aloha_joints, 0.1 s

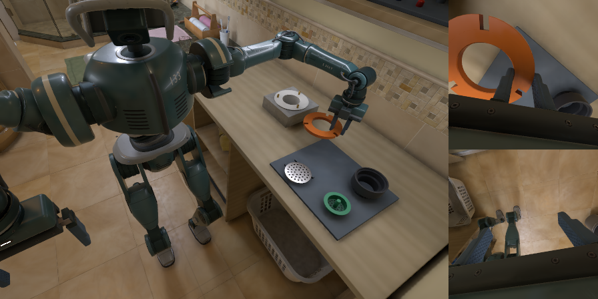R joints -21 129 33 107 -53 86 -146, 393 -307 1153, 0 0 -100, 0 -100 0, 110. L joints 88 96 -88 91 -90 89 -73, 340 584 979, 1 0 -100, 93 37 1, 31. Torso joints 411. Base. Camera 665 -142 1569, -57 38 -73, 54 84 2
[1.539, 1.668, -1.538, 1.588, -1.567, 1.560, -1.270, 0.28, -0.358, 2.251, 0.583, 1.875, -0.931, 1.497, -2.542, 1.00, 0.411, 0.000, 0.000, 0.000]

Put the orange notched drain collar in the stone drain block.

[1.639, 1.817, -1.580, 1.686, -1.576, 1.625, -1.381, 0.18, -0.357, 2.250, 0.585, 1.874, -0.931, 1.501, -2.542, 1.00, 0.410, 0.000, 0.000, 0.000]
